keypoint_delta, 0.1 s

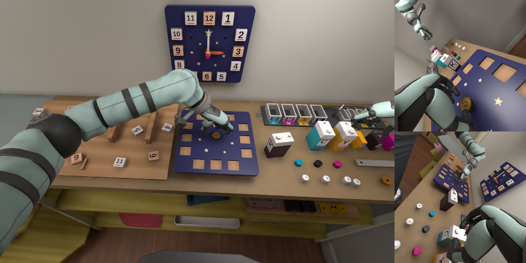R 430 387 295, 0 100 0, -89 0 45, 13, tips 14 22 91, 15 57 91, 5 37 62. L 55 471 352, 0 100 0, -100 0 6, 19, tips 14 -17 90, 14 -61 91, 5 -37 59. Base. Head 3 44. Camera 541, -1 79 61, 100 1 0

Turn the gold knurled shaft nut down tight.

R501501500503499498495499502t500500500i500500500m500500500 L500500499509500485496499514t500500500i500500500m500500502 B500500500 E500500
